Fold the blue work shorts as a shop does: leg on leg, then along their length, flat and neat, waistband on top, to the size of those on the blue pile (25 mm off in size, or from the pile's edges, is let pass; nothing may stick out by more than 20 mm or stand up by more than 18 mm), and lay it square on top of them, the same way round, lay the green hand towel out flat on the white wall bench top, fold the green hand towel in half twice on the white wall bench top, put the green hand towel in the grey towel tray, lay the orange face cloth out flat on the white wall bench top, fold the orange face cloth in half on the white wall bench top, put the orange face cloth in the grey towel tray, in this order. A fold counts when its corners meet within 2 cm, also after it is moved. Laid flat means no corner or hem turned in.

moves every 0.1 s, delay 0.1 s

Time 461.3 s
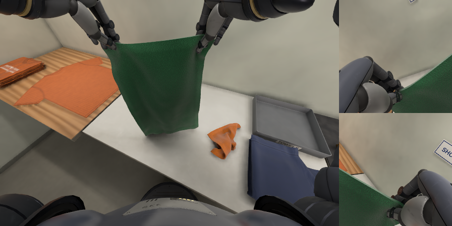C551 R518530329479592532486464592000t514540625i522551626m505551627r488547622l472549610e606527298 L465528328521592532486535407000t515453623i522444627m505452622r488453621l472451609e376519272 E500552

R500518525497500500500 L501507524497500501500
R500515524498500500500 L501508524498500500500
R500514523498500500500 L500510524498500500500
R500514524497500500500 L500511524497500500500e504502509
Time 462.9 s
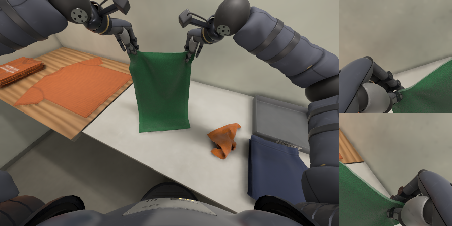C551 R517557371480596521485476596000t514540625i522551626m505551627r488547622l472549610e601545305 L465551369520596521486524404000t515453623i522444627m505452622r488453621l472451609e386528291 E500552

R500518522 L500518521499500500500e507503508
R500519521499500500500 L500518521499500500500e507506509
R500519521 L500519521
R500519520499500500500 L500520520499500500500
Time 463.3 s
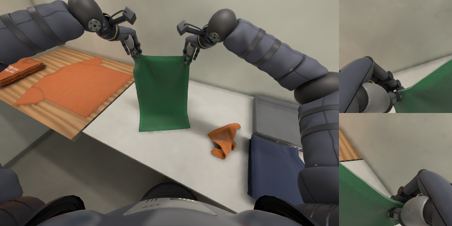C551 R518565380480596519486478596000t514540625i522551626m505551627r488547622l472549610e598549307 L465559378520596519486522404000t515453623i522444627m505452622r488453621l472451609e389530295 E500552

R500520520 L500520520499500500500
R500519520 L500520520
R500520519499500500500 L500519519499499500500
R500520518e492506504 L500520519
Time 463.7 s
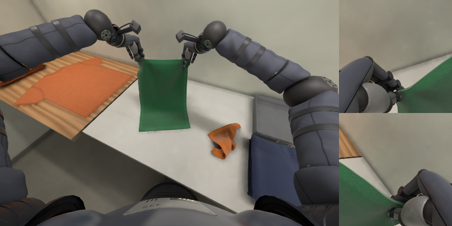C551 R518574389480596518486479597000t514540625i522551626m505551627r488547622l472549610e594553309 L465568387520596517486520403000t515453623i522444627m505452622r488453621l472451609e393534299 E500552

R500520518e493506503 L500521520500500500500
R500519518e492509503 L500520520
R501520517e492509503 L500520519
R500520516e492507503 L500521518
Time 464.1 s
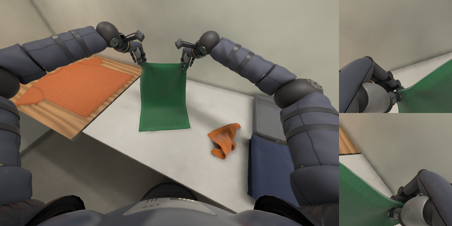C551 R517583396480596517486480597000t514540625i522551626m505551627r488547622l472549610e590556311 L465577396520596517486520403000t515453623i522444627m505452622r488453621l472451609e398539303 E500552

R500519515 L500520517
R500511509 L500513510
hold
L500499499
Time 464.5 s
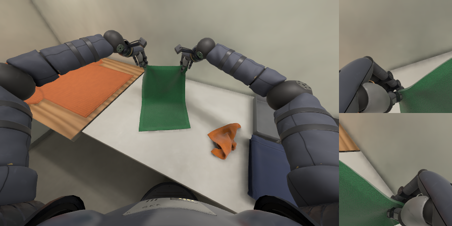C552 R517588400480596517486480597000t514540625i522551626m505551627r488547622l472549610e588558311 L465582400520596517486520403000t515453623i522444627m505452622r488453621l472451609e400542305 E500552

hold
hold
hold
hold
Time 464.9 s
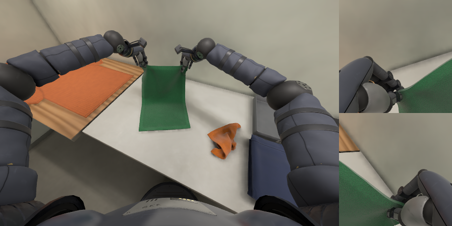C551 R518588401480596518486479597000t514540625i522551626m505551627r488547622l472549610e588558312 L465582400520596517486520403000t515453623i522444627m505452622r488453621l472451609e400542306 E500552

hold
hold
hold
R500500500
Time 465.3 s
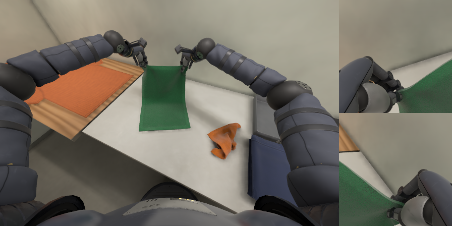C551 R518588401480596518486479597000t514540625i522551626m505551627r488547622l472549610e588558312 L465582400520596517486520403000t515453623i522444627m505452622r488453621l472451609e400542306 E500552

hold
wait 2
R500502490502500501500 L500501488501500500500
R500504481503499501500 L500503476503499500500e482497488
R500505476503499500500 L499504471504499500500e480497486
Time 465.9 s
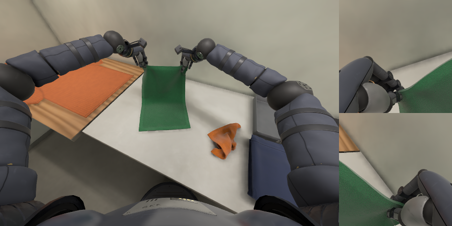C552 R518589398479596519486478596000t514540625i522551626m505551627r488547622l472549610e591559309 L465583397520596518486521403000t515453623i522444627m505452622r488453621l472451609e397541303 E500552

R499504476503499500500 L500504471503499500500
R499506477502499500500 L499506473502499500500
R499507478502499500500 L499507474502500500500
R500507478503499500500 L500508473503500500500
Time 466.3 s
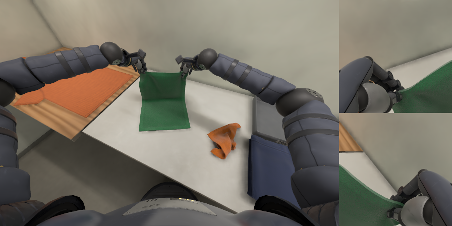C551 R517591388479595523484473595000t514540625i522551626m505551627r488547622l472549610e598563306 L465585385520595523488526404000t515453623i522444627m505452622r488453621l472451609e389543297 E500552

R500507477504499500500 L500508472503499500500
R500507477504499500500 L500508472503499500500
R500508478504499500500 L500508473504499500500e489505489
R500509478503499500500 L500510474504499500500
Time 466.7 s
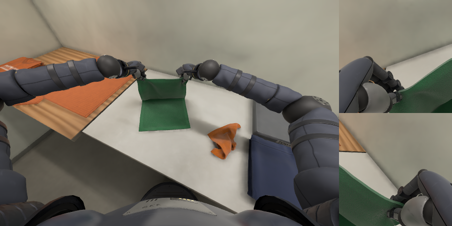C551 R517594379479593529483468593000t514540625i522551626m505551627r488547622l472549610e603567302 L465588374520594529489531406000t515453623i522444627m505452622r488453621l472451609e383546292 E500552

R500509478503499500500 L500510474504499501500
R500509478504499500500 L500511474503499501500
R500510478504499500500e510507490 L500512474503499500500
R500512479504499500500 L501513475504499500500
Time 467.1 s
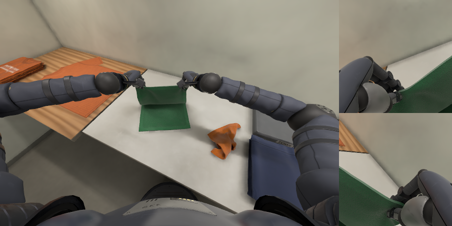C551 R517598369478592534482462591000t514540625i522551626m505551627r488547622l472549610e607571297 L465593363519592535490537407000t515453623i522444627m505452622r488453621l472451609e379550288 E500552

R500512480504499500500 L500514475504499500500
R500513480504499500500 L500515476504500500500
R500514480504499501500 L500516477504500500500
R500516481504499501500 L501518478504500501500e497511495
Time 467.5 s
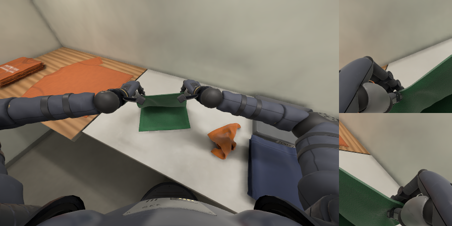C551 R517603361477589539481457588000t514540625i522551626m505551627r488547622l472549610e610576293 L465599352518590541491543410000t515453623i522444627m505452622r488453621l472451609e377556284 E500552

R500517482504499500500 L501519479505499501500
R500517483505500500500 L501519479505499500500
R500517483505500500500 L500520480504500500500
R500518483505499500500e504512488 L500521481504500500500
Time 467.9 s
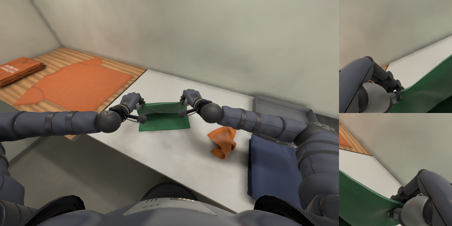C551 R517610353476586545481451585000t514540625i522551626m505551627r488547622l472549610e612583287 L465607343518587547492549413000t515453623i522444627m505452622r488453621l472451609e376563282 E500552

R500519484505499500500 L500522481505499501500
R500519485504501500500 L501523482505498501500
R500519486504503500500 L501523483504497501500e507520501
R499519487504504500500 L501523484504496501500e508520503
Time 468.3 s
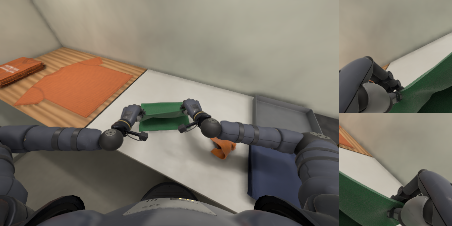C551 R517618347477583551481445581000t514540625i522551626m505551627r488547622l472549610e612589282 L465616336516583553493555417000t515453623i522444627m505452622r488453621l472451609e378572281 E500552

R500519488504504500500 L501524485504496501500e510521503
R500519489505505499500 L501525487504495501500
R499518491505505499500 L502523489504495501500
R499511494 L501515493503497501500
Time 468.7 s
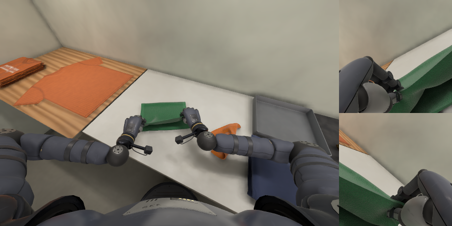C551 R517626342481579558486439578000t514540625i522551626m505551627r488547622l472549610e609597278 L465627330511580559497560420000t515453623i522444627m505452622r488453621l472451609e382582282 E500552

R500504498
hold
hold
hold
L500500500
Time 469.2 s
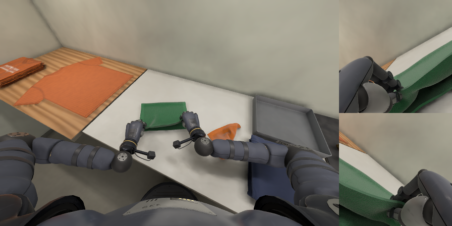C551 R517628341482579559487439578000t514540625i522551626m505551627r488547622l472549610e609598278 L465629329509579561498561421000t515453623i522444627m505452622r488453621l472451609e383583282 E500552

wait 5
R501490505498500500500 L500487505498501499500
R501479510495499500500e503485512 L500475510495501499500
R501475512494498500500e504480515 L499470513494501499500
R500476513494499500500e503481515 L499471514494501499500
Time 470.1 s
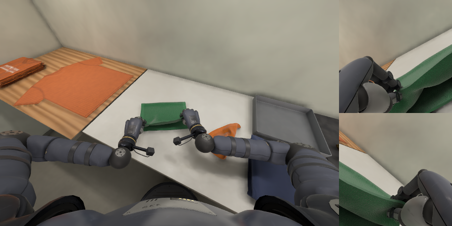C551 R517623344481581555486442580000t514540625i522551626m505551627r488547622l472549610e610593282 L466622331511582557498557418000t515453623i522444627m505452622r488453621l472451609e381577283 E500552

R500476514495499500500 L500471515495501499500
R500476515495499500500 L499471516495501500500e495475505
R500477515495500499500 L499472516495501500500e496475505
R500477516495500499500 L500473517495500500500e499478506
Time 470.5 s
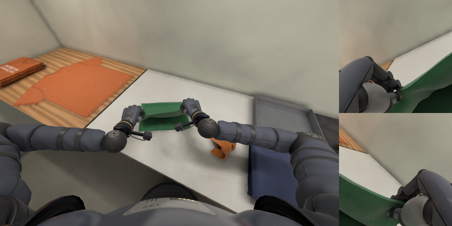C551 R517613350481585548485449585000t514540625i522551626m505551627r488547622l472549610e610585288 L465610338512586550497551414000t515453623i522444627m505452622r488453621l472451609e379566284 E500552

R499478517495500500500 L499474519495500500500e500480505
R499479518495500500500 L499475521495500499500e501479505
R499481519495500500500 L499477523495500499500e502482505
R499481521495500500500 L499478524495500500500e503483506
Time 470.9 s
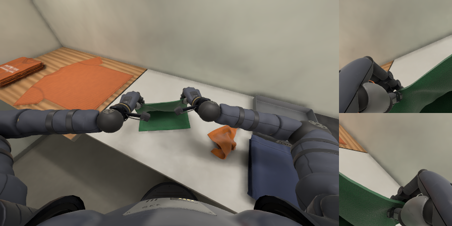C551 R517604357481589542485456588000t514540625i522551626m505551627r488547622l472549610e608578294 L465599346513589543497544410000t515453623i522444627m505452622r488453621l472451609e379558287 E500552

R500483522495500499500 L499480525495500500500
R500483523495500499500 L499481526495500499500
R499486524494500500500 L499485527494500499500
R499490525494500500500 L499489529494500500500
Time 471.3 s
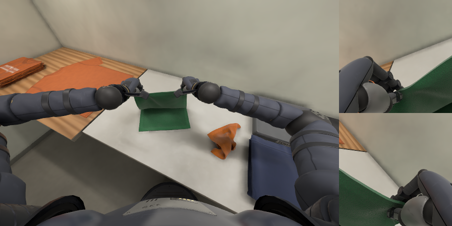C551 R517597366482592534485463592000t514540625i522551626m505551627r488547622l472549610e604572299 L464591357513592536498537407000t515453623i522444627m505452622r488453621l472451609e381552290 E500552

R499495527495500500500 L499494531495500500500
R500499529496500500500 L499498532496500500500e510495512
R499501529497500500500 L499501531497500500500e511496512
R499503529497500500500e492497506 L499502531497499500500e512497512
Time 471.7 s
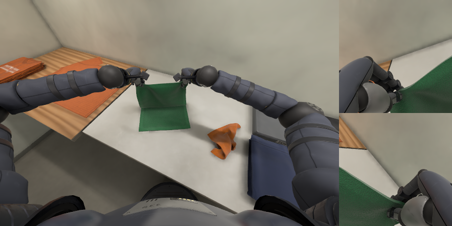C551 R516595378482595527484470594000t514540625i522551626m505551627r488547622l472549610e599570304 L464590370513595529497529404000t515453623i522444627m505452622r488453621l472451609e386550295 E500552

R499505528497500499500e485495511 L499504531497499500500e513498512
R499507526497500499500e485496510 L499506528497500499500
R500514516499500500500 L499514517499500500500
R501520502503501501500 L499521502503500500500
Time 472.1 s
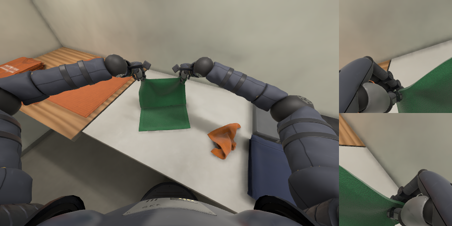C551 R516598389483596523484475595000t514540625i522551626m505551627r488547622l472549610e593568307 L464592382514596524498525403000t515453623i522444627m505452622r488453621l472451609e390550299 E500552

R501518486506501500500 L501519485506500500500
R501510476507500500500 L501511474507500500500
R501506472506500500500 L501507469506500501500
R501507471505500501500 L501508468505500501500
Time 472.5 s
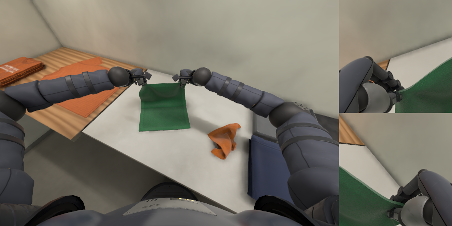C551 R516604383482594530484467593000t514540625i522551626m505551627r488547622l472549610e598575302 L464599376514594532498532405000t515453623i522444627m505452622r488453621l472451609e386556295 E500552

R501509472505500501500e514510486 L501510469506500500500e488509489
R501511473506500500500 L500513470506500500500
R500512473506500500500 L501515471506500500500
R501514473506500501500 L501516472506500501500
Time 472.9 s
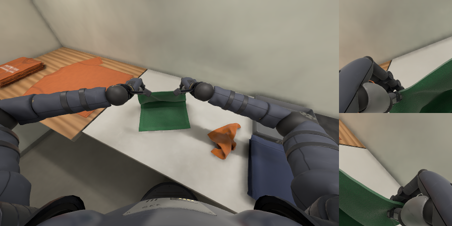C551 R517608372482591538485459590000t514540625i522551626m505551627r488547622l472549610e604581296 L464603363513591540498541409000t515453623i522444627m505452622r488453621l472451609e382561290 E500552

R501515475506500501500 L501517473506500501500
R501515476506500500500 L501519473506500501500e497515492
R501516477506500500500 L501520474506500500500
R501516477506500500500e506513485 L501520475506500500500
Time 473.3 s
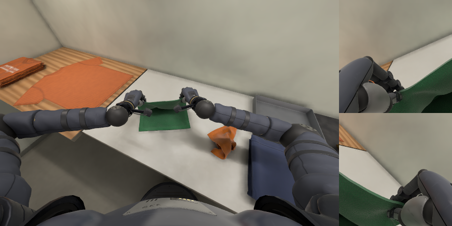C551 R517614361481586547485451586000t514540625i522551626m505551627r488547622l472549610e607588289 L465611351512587548497549413000t515453623i522444627m505452622r488453621l472451609e380568286 E500552

R500516478506500500500 L501521475506500500500
R501516480506500500500 L501522476506500501500
R501518481505500501500 L500523477505500501500
R500518482505500501500 L501524478504500500500e503517494
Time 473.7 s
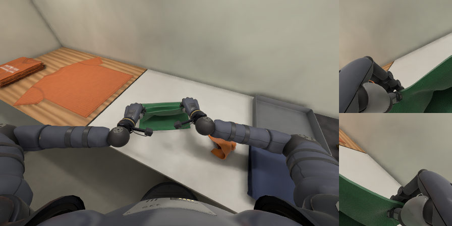C551 R518621352481582554485443581000t514540625i522551626m505551627r488547622l472549610e609594282 L465620341512582556497557418000t515453623i522444627m505452622r488453621l472451609e380577282 E500552

R500519482504499500500 L501524479504500500500
R500518484503499500500 L501523482504500500500
R500511490502500500500 L500515489
hold
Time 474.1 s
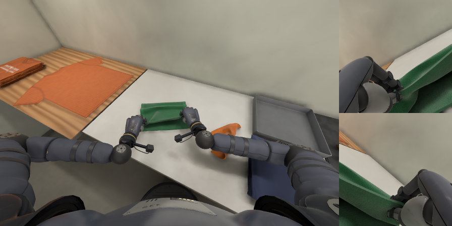C551 R517628345480579558485439578000t514540625i522551626m505551627r488547622l472549610e609599277 L465629333512579560497561421000t515453623i522444627m505452622r488453621l472451609e381583280 E500552

R500501500 L500500500
hold
hold
hold
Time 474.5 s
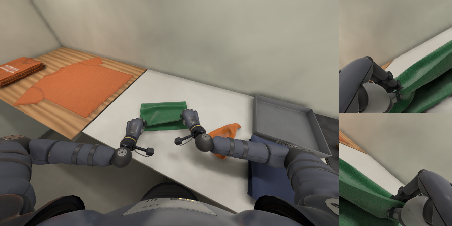C551 R517629345480579559485439578000t514540625i522551626m505551627r488547622l472549610e609599276 L465630332512579560497561421000t515453623i522444627m505452622r488453621l472451609e381583279 E500552

R500488499498499500500 L500487500498501500500
R501476498495498500500e507484509 L499474500495502500500
R501472498494498500500e508480511 L499468500494503499500
R500473499494498500500e507481511 L499469500495503499500
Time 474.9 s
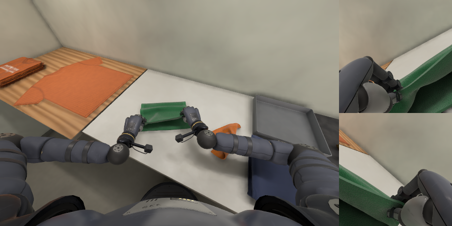C551 R518621344479582554484443581000t514540625i522551626m505551627r488547622l472549610e611594279 L465621332514582556495557418000t515453623i522444627m505452622r488453621l472451609e378577279 E500552

R500473500495498500500e505483510 L500469501495502499500
R500474502495498500500e504483510 L500469503495501499500
R500475506495499500500e502483512 L500470507495501500500
R500476510496500500500 L500472511496500500500
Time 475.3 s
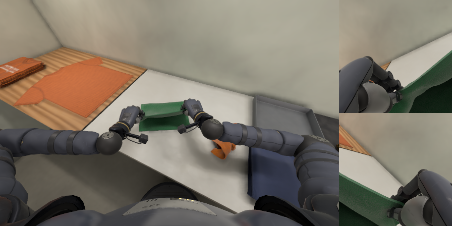C551 R518610345478586547482449584000t514540625i522551626m505551627r488547622l472549610e612586284 L465608334516586549494550414000t515453623i522444627m505452622r488453621l472451609e376568280 E500552

R499477513497500500500 L499474515496500500500
R499478516496500500500 L499475518496500500500e500480506
R500480517496500500500 L499475520497500500500e502479507
R500481518497500499500 L500476521497500499500
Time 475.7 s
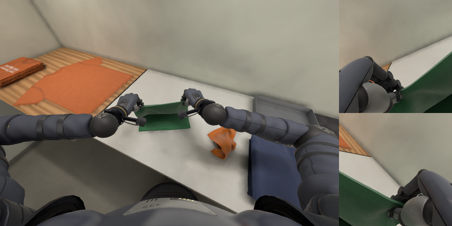C551 R517601351478588542482454587000t514540625i522551626m505551627r488547622l472549610e611580290 L465597341516588544494546411000t515453623i522444627m505452622r488453621l472451609e376560282 E500552

R500481519497500499500 L499478522496500499500
R499481520496500500500 L499479522496501500500
R499483520496500500500 L499480523496501500500
R499483521496501500500 L499481524496500500500
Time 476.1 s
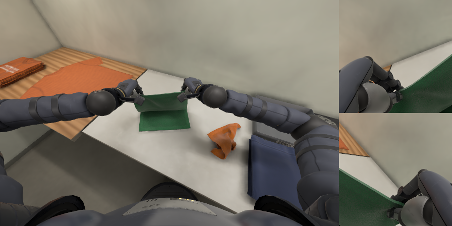C551 R517593360479590537482459589000t514540625i522551626m505551627r488547622l472549610e608575295 L465588350516591539493540409000t515453623i522444627m505452622r488453621l472451609e377554285 E500552

R499484522496501500500e491485513 L499482525496500500500
R500486523496500500500e493485511 L499484527496501499500
R500488524496500500500 L499486528496501499500
R499490525496501500500 L499488528497500500500e509489510
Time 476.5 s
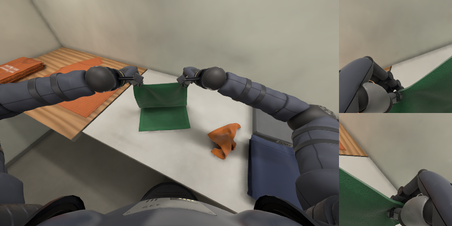C551 R517587369479593531482465592000t514540625i522551626m505551627r488547622l472549610e605569300 L464581362518593532493534406000t515453623i522444627m505452622r488453621l472451609e380549289 E500552

R499492526496501500500 L499492529497500500500
R500494526497501499500 L499494530497501500500
R499496527497501499500 L499496531497501500500
R499497527497501500500e486491510 L499497530497500500500
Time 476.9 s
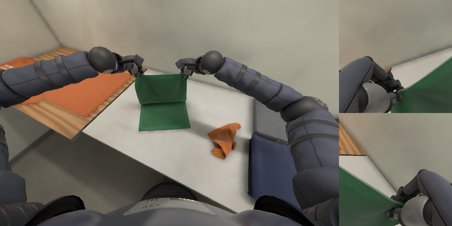C551 R516584381480595526483471594000t514540625i522551626m505551627r488547622l472549610e598565305 L464578374518595527492529405000t515453623i522444627m505452622r488453621l472451609e385546294 E500552

R499497526497501500500 L498497530497500500500
R500497526498500500500 L498497530497501500500
R499499525498500500500 L499499530497501500500
R499500525497501500500 L499501531498500500500
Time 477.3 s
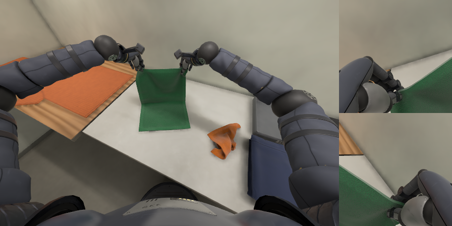C551 R516584392480596522484475595000t514540625i522551626m505551627r488547622l472549610e592563309 L463578387518596522491524403000t515453623i522444627m505452622r488453621l472451609e391546300 E500552

R499505524 L499505530498500500500
R500509522498501500500 L499510528498501499500e517500512
R500515519498502500500 L500514525e515503510
R499516516 L499515522499501500500
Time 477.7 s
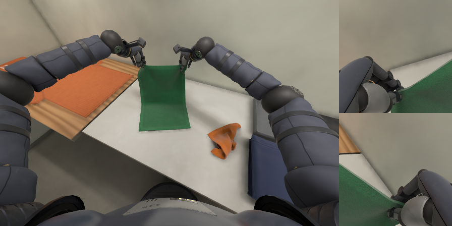C551 R516587401480596518485479597000t514540625i522551626m505551627r488547622l472549610e585563312 L463581400519596519490521403000t515453623i522444627m505452622r488453621l472451609e399546305 E500552

R500511509 L499511513
R500504502500500500500
R500499499
L500499498
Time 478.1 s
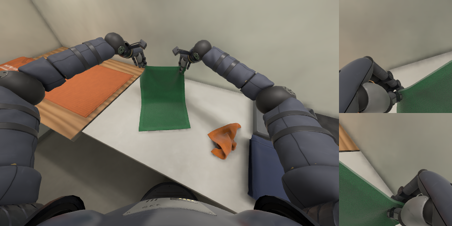C551 R516590404480596518486479597000t514540625i522551626m505551627r488547622l472549610e583564313 L463584403519597518489521403000t515453623i522444627m505452622r488453621l472451609e401547307 E500552

hold
hold
L501501500
hold
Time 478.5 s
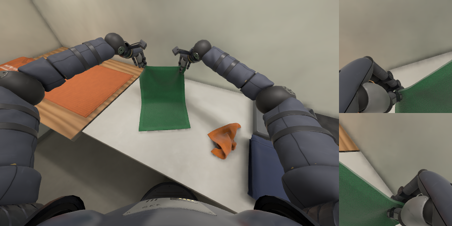C551 R516590404481596518486479597000t514540625i522551626m505551627r488547622l472549610e583564313 L463585403519596518489521403000t515453623i522444627m505452622r488453621l472451609e401547306 E500552

hold
hold
hold
hold
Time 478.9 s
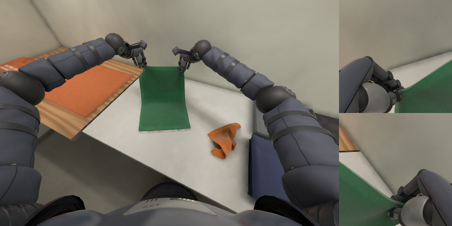C551 R516590404480596518486479597000t514540625i522551626m505551627r488547622l472549610e583564313 L463585403519596518489521403000t515453623i522444627m505452622r488453621l472451609e401548307 E500552

hold
hold
hold
hold
hold
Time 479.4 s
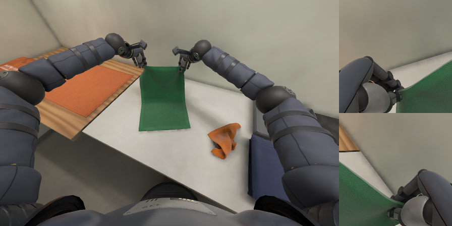C551 R516590404480596518486479597000t514540625i522551626m505551627r488547622l472549610e583564313 L463585403519596518489521403000t515453623i522444627m505452622r488453621l472451609e401548307 E500552

R501501490501500500500 L500501488501499500500
R501503481503500499500e516504493 L501503477502498501500
R501505476503501499500e518506491 L501504471503498501500
R500505476503500500500e517506491 L501504472503499501500
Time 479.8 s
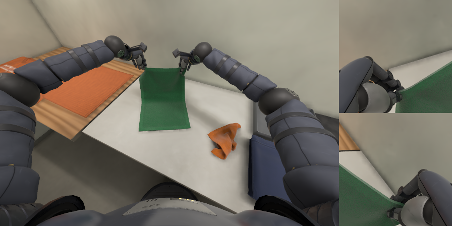C551 R516591399481596521486476596000t514540625i522551626m505551627r488547622l472549610e588566310 L463586397518596521491523403000t515453623i522444627m505452622r488453621l472451609e396548303 E500552

R500507478502500500500 L500507473503499501500
R501507479502500500500 L501507474502499500500
R501507478503500500500 L501507474503499500500
R501506477504500500500 L501507473503499500500
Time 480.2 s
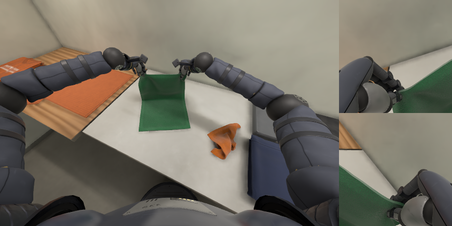C551 R516595389481595525486473595000t514540625i522551626m505551627r488547622l472549610e595569306 L463589385517595526493527404000t515453623i522444627m505452622r488453621l472451609e389551298 E500552

R500507477504499500500 L501507473503499500500
R501508478504499500500 L501508474504500500500
R501509479503500500500 L501510474504500501500
R500509479503500500500e511506491 L501510474503499501500e491505490
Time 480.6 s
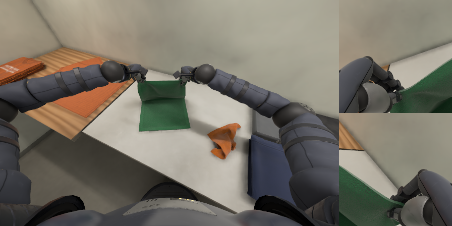C551 R517598380481593531486466593000t514540625i522551626m505551627r488547622l472549610e600574302 L464592374516593532493533406000t515453623i522444627m505452622r488453621l472451609e384555293 E500552

R501508479503499500500 L501510475503499500500e492505491
R501509478503499500500 L501511475503500500500e493507491
R501511479504499500500 L501513475504500500500
R500512479504499500500 L501513476504499500500
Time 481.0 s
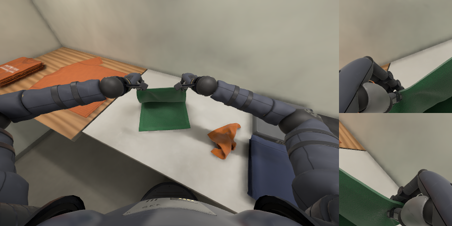C551 R517601371481592535485462591000t514540625i522551626m505551627r488547622l472549610e604577297 L464597363516592536494538408000t515453623i522444627m505452622r488453621l472451609e381558289 E500552

R501512480504500500500 L501515476504500500500
R501513481504500500500 L501516477504500501500
R500515481505499500500 L501517478504499501500
R500516482505499501500 L501518479504499500500
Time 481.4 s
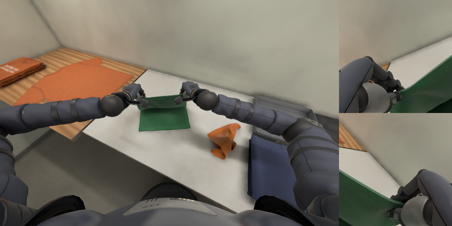C551 R517607363481589541484456588000t514540625i522551626m505551627r488547622l472549610e607583292 L465603353515589543494544410000t515453623i522444627m505452622r488453621l472451609e379564285 E500552

R501517483504499501500 L501519480504500500500e498514493
R501517483504500500500 L500520481505500500500e499512494
R500517483505500500500 L500520481505499501500
R500518484505499500500 L501521481505499501500
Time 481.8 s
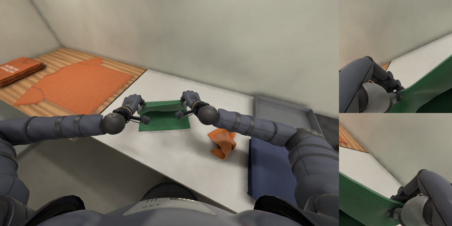C551 R517614355480586547484450585000t514540625i522551626m505551627r488547622l472549610e609589286 L465611345514586549495550414000t515453623i522444627m505452622r488453621l472451609e378570283 E500552

R500518485505499500500e503511487 L501522482505500500500
R501518486504500500500e503510488 L501522483504500500500
R501518487504500501500e502511488 L500522484504500500500
R500518487504500501500 L501523485504500500500
